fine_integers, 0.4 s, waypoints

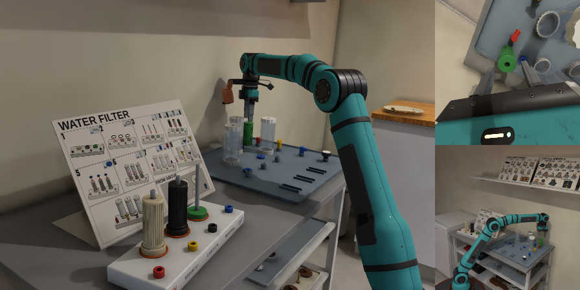R 791 -473 128, 0 0 -100, -71 71 0, 58. Camera 10 891 461, 54 -79 -28, -82 -57 4
79143,-47285,12835,-12039,28977,49,5772

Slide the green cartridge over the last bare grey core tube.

79006,-47466,8884,-12038,28978,54,5772
